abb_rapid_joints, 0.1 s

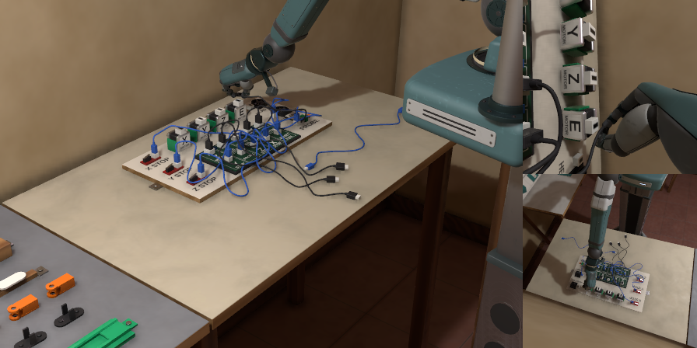R joints -5 74 71 -17 -49, 789 44 80, 41 -42 -81, 75 66 4, 5, tips 14 31 125, 16 58 125, 6 45 63. Torso joints 836. Base. Camera -654 1175 867, 67 -56 -49, -65 -76 -1
MoveAbsJ [-4.6,74.4,71.3,-17.2,-49.0], vmax, fine, tool0;
g_MoveTo 5.0;
Set_thumb [14.5,31.4,124.7];
Set_index [15.9,58.1,125.3];
Set_middle [6.1,44.8,63.0];
Set_torso [836.1];
Set_base [0.0,0.0,0.0];

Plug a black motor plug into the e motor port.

MoveAbsJ [-4.4,71.4,74.2,-15.6,-40.1], vmax, fine, tool0;
g_MoveTo 0.0;
Set_thumb [15.5,39.9,122.7];
Set_index [17.0,52.1,123.3];
Set_middle [6.0,44.8,62.8];
